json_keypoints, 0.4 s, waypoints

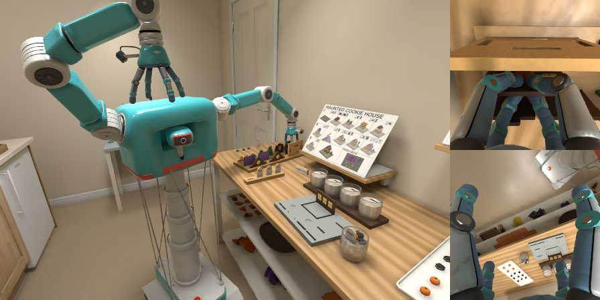R 372 -195 531, 0 0 -100, 0 100 0, 126, tips 0 -73 123, 72 0 123, 0 72 123, -72 0 123. L 111 834 74, 5 -1 -100, 59 -81 4, 10, tips 0 12 122, 12 0 123, 0 -12 122, -11 0 123. Base. Camera 992 -479 598, -73 60 -33, 65 76 -5
{"right": {"points": [371.9, -195.3, 650.7, 372.0, -268.5, 530.8, 371.9, -122.4, 530.6], "thumb": [0.0, -72.6, 123.2], "index": [72.4, 0.0, 123.3], "middle": [0.0, 72.4, 123.3], "ring": [-72.4, 0.0, 123.3]}, "left": {"points": [104.8, 835.5, 193.8, 120.0, 822.1, 74.5, 102.2, 846.7, 73.4], "thumb": [0.0, 12.1, 122.3], "index": [12.0, 0.0, 122.8], "middle": [0.0, -11.6, 122.4], "ring": [-11.4, 0.0, 122.7]}, "base": [0.0, 0.0, 0.000]}

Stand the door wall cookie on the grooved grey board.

{"right": {"points": [371.9, -195.5, 650.7, 371.8, -268.6, 530.8, 371.8, -122.5, 530.7]}, "left": {"points": [111.8, 819.8, 316.1, 123.3, 810.9, 196.5, 111.2, 826.8, 195.9], "thumb": [0.0, 8.6, 120.5], "index": [5.4, 0.0, 120.3], "middle": [0.0, -5.8, 119.5], "ring": [-5.5, 0.0, 119.9]}}
